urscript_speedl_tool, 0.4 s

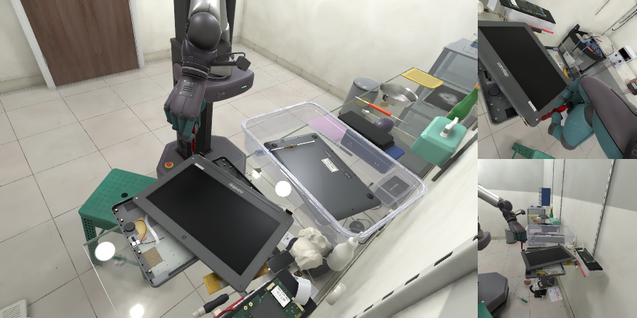R -66 411 482, -1 100 -3, -22 -3 -97, 0, tips 18 35 107, 19 55 108, 7 45 63, -11 44 56, -22 42 51. Camera 503, 8 70 71, 99 -12 0

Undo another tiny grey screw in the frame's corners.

speedl(in_tool([-0.001, -0.004, -0.002, 0.01, -0.05, 1.37]), a=5)
rq_move(255)
set_thumb([0.000, 0.000, 0.000])
set_index([0.000, 0.000, 0.000])
set_middle([0.000, 0.000, 0.000])
set_ring([0.000, 0.000, 0.000])
set_little([0.000, 0.000, 0.000])
